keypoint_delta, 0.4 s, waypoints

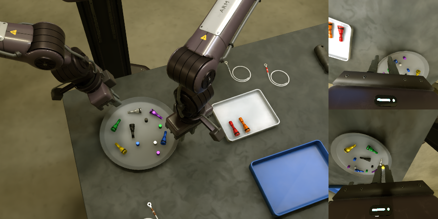R -128 741 438, 36 93 12, -40 4 91, 9. L 67 758 346, 0 100 2, -81 1 -59, 26. Base. Camera 824, 1 88 48, 100 -1 0

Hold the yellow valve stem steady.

R470500487556459536548476497 L378511478505500493497501503 B500500500
